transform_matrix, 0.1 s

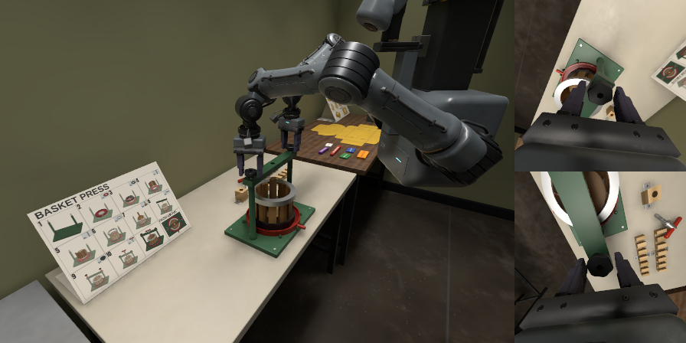R 412 -176 293, 0 0 -100, 78 -63 -1, 52. L 552 67 293, 0 0 -100, 99 -14 0, 52. Base. Camera 465 823 664, 8 -90 -44, -100 -8 -2
right matrix: 0.630 0.777 -0.004 0.412 0.777 -0.630 0.004 -0.176 0.001 -0.005 -1.000 0.293; gripper: 0.052
left matrix: 0.137 0.991 0.003 0.552 0.991 -0.137 -0.005 0.067 -0.004 0.004 -1.000 0.293; gripper: 0.052
base: 0.000 0.000 0.000

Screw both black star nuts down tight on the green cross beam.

right matrix: 0.217 0.976 -0.005 0.412 0.976 -0.217 0.002 -0.176 0.001 -0.005 -1.000 0.293
left matrix: -0.319 0.948 0.005 0.551 0.948 0.319 -0.003 0.067 -0.004 0.004 -1.000 0.294
